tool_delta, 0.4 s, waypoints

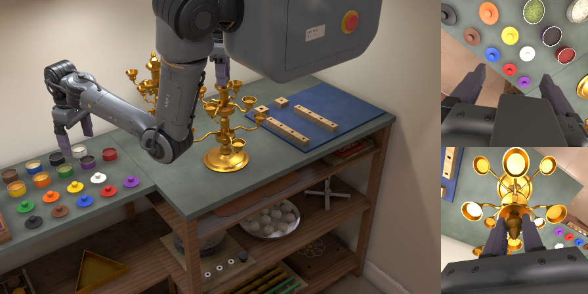R -13 608 1265, 0 100 0, -27 0 -96, 27. L -436 728 1134, 0 100 0, 36 0 93, 94. Base. Camera 898, -2 56 83, 100 3 0

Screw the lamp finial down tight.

R500499500500500500511 L500500500
